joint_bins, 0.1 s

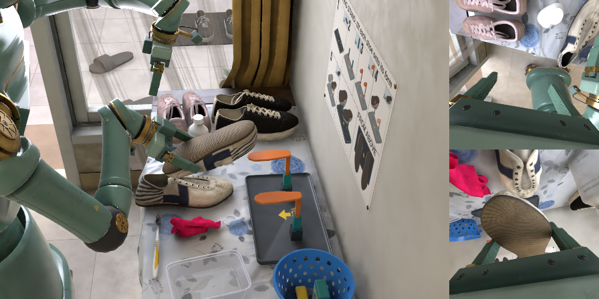R joints 53 2 -71 103 19 -126 -61, 561 14 159, 80 -16 -58, 19 98 0, 93. L joints 97 46 -73 108 145 -139 103, 511 230 253, -26 5 -96, -20 -98 0, 104. Torso joints 88. Base. Camera 354 -1014 1028, 21 75 -63, 96 -27 0

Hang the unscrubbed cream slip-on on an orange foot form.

128 128 128 128 128 128 128 193 128 128 128 128 128 128 128 242 128 128 128 128
